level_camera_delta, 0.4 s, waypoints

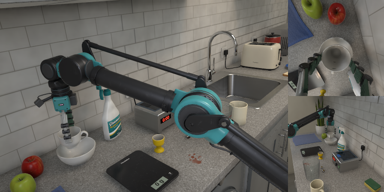R -318 430 760, -2 100 1, -17 -1 99, 84. Camera 564, -3 37 93, 100 8 0

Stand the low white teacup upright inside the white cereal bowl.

R503551503498500498494
